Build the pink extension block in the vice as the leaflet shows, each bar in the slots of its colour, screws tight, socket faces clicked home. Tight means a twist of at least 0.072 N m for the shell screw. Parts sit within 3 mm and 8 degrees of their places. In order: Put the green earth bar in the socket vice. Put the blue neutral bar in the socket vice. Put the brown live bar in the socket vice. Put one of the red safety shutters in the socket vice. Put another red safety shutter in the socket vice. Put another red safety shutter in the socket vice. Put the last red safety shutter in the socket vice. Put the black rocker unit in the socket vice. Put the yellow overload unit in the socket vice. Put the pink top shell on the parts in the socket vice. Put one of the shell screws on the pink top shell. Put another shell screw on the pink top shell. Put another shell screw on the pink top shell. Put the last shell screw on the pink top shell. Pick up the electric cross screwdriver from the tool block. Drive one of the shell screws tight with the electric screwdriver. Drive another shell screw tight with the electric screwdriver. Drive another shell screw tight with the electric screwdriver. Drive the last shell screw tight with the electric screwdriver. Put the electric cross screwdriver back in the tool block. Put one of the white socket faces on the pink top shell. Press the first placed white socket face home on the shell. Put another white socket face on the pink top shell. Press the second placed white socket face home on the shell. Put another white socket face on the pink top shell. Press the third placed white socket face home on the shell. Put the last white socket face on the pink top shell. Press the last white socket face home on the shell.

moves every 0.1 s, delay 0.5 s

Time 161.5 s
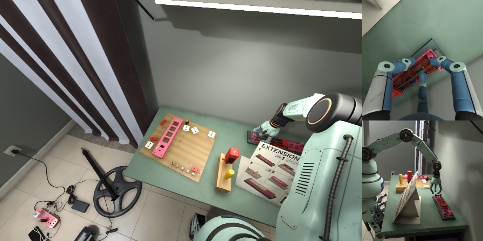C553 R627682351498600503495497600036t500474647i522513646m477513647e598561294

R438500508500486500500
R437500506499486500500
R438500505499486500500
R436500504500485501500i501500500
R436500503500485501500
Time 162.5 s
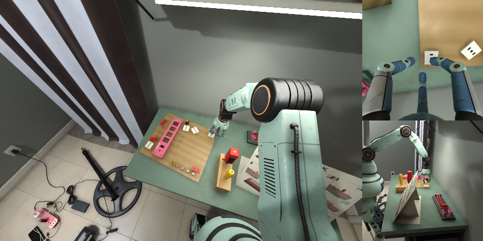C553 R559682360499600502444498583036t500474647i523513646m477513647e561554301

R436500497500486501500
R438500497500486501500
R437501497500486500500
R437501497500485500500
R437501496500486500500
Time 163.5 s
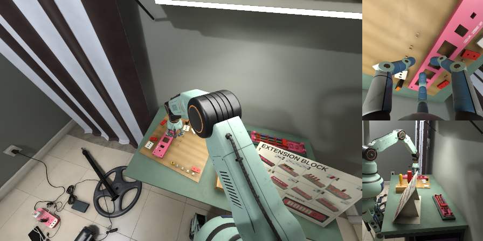C553 R491683358500600501410500543037t500474647i523513646m477513647e523563299

R480505499500496501500
R491507500500498500500
R498505500
hold
hold
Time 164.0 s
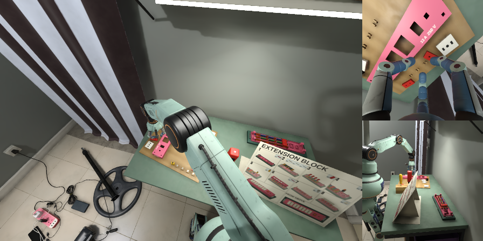C553 R463683357500600500403500523037t500474647i523513646m477513647e507575296

hold
hold
hold
hold
R500502500
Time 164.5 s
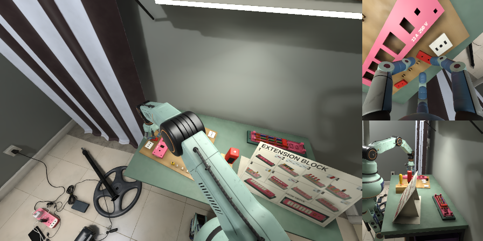C553 R459685356500600500402500520037t500474647i523513646m477513647e504580296

R500504501
R500505501
R500506500
R500506500
R500506500
R500506501
R500505501
R500505500
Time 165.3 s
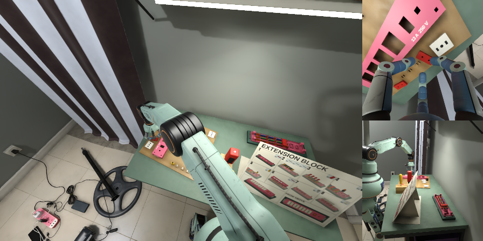C553 R459687357500600500402500520037t500474647i523513646m477513647e504581296

R500506500
R500506500
R500506500
R500506500
R500506500
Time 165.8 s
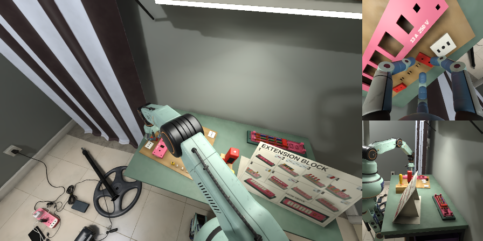C553 R459690357500600500402500520037t500474647i523513646m477513647e504583296

R499505500
R499505500
R500506500
R500506500
R500506501
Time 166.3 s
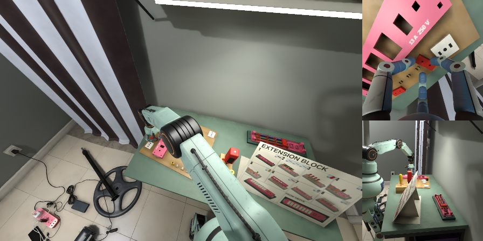C553 R459693357500600500402500520037t500474647i523513646m477513647e504586297

R500505500
R500504500
R500503500
hold
Rt500499500
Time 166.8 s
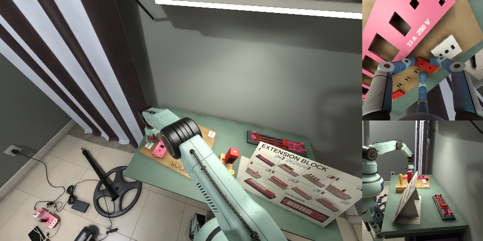C553 R459696357500600500402500520037t500474647i523513646m477513647e503588297

hold
Rm499500500
hold
Rt500505500i496498500m505497500
hold
Rt500505500
Rt500505500i496498500m505497500
Rt500505500i496498500m505497500
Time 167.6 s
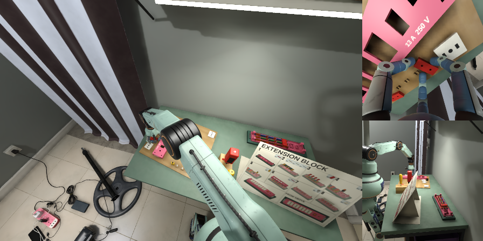C553 R459698357500600500402500520037t500473647i523513646m477513647e503590297

Rt500501500i499500500m502499499
Rt500503498i495497498m506497497
Ri495497497
hold
Ri496498498
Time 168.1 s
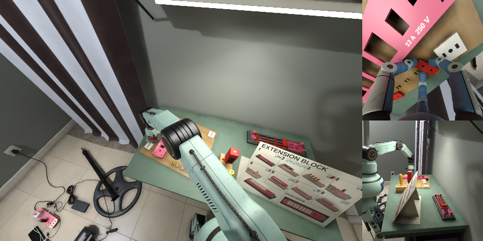C553 R459698357500600500402500520027t500479647i520511647m482511647e503590297

Ri495498498
hold
hold
R500493500
R501484500
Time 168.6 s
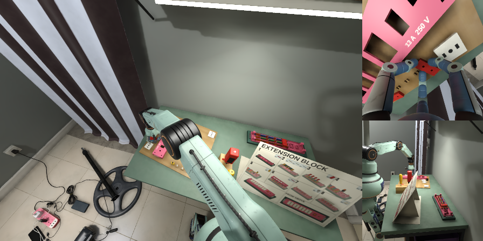C553 R459698357500600500402500520025t500480646i519510646m483510646e503590297

R506473499500501500500
R515467499500503500500
R533474499500508500500
R549487498499512500500
R558494497499514500500
R561495497500514500500
R563496497500515500500
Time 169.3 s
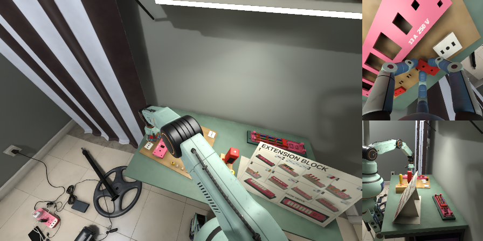C553 R460691357500600500402500520025t500480646i519510646m483510646e504583297

R561497497499515500500
R562497497499515500500
R562497497500515499500
R562497497500515499500
R561497497499514500500
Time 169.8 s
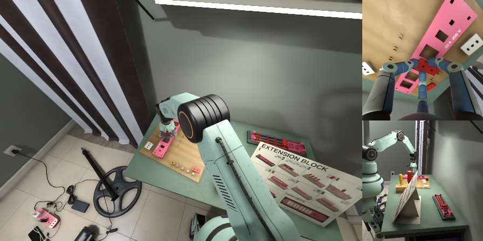C553 R486683356499600501409499541025t500480646i519510646m483510646e519563298

R561497497499514500500
R563497497500515499500
R562497497500515499500
R562498496499515500500
R563498497500515500500t500502499i494499498m505499498
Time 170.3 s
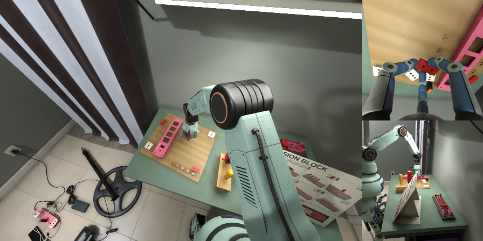C553 R520682354499600501424499565025t500480646i519510646m483510646e537553299

R561498497500515499500
R561499497500515499500
R562499497500515499500
R562499497499515500500
R563499497499515500500t500501500
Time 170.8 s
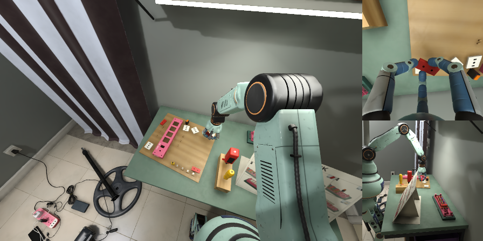C553 R554680352498600500445499583025t500480646i519510646m483510646e556549298

R563500497500515499500
R562500497500514499500
R563500497500515500500
R563500497500515500500
R562500497500515499500i495498498
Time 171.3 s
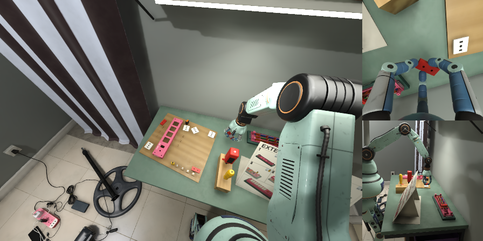C553 R587679351498600500471499596025t500480646i519511646m482510647e575550296

R562500496500515499500
R560500497500514499500
R557500497500513499500i494498498
R548500498500512499500
R538501498500510500500
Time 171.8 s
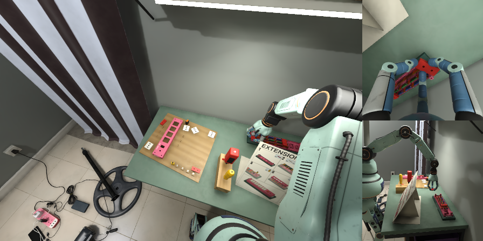C553 R621679349498600500498500600025t500480646i519511646m482510647e593556293

R525508499500506500500i495498498
R515514499501503499500
R506515500
R501511500i494498498m505499498
R500506500
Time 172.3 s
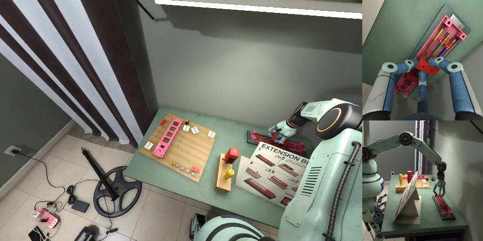C553 R652679348498600500524500597025t500480646i519511646m483510646e608568290

hold
R500500500
hold
hold
hold
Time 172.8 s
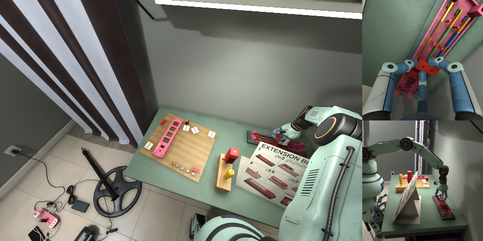C553 R660685347499600501530499595025t500480646i519511646m483510646e613576290

hold
R500504500499501501500
R500508500
R500508500
R500507500
R500505500
R500504500
R500502500
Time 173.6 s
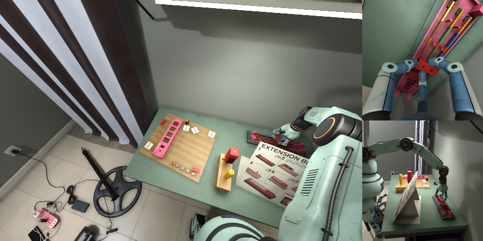C553 R660686347498600501530500595025t500480646i519511646m483510646e613577291

hold
hold
hold
hold
hold
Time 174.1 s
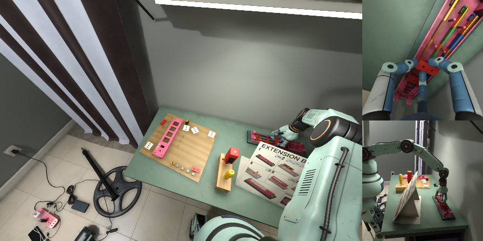C553 R660689347498600500531500595025t500480646i519511646m483510646e613580291

hold
Rt500501500i497499499m503500499
Rt500501500i499500500m501500500
Rt500498500i502501500m498501500
Rt500495500i504502500m496502500
hold
Rt500496500m497502500
Ri501501500
hold
Rm499501500
hold
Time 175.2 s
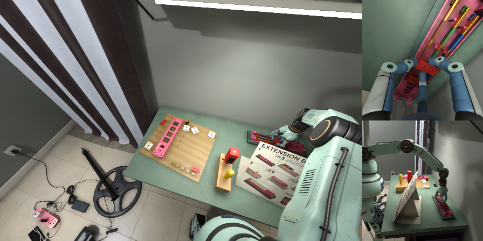C553 R660690347498600500531500595029t500478647i521511646m481511647e613580291

hold
R500493500
R498485500
R490482500500503500500
R480484499500506500500
R463491498500511500500
R448497498500516501500
R440499498499519501500
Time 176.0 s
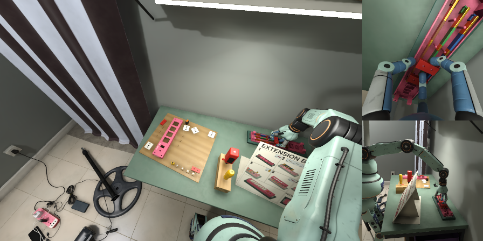C553 R660689347498600500531500595036t500474647i523513646m477513647e613579291

R437500498499520500500
R435500497500520500500
R437500497500520501500
R435500497499521501500
R436500497499520501500
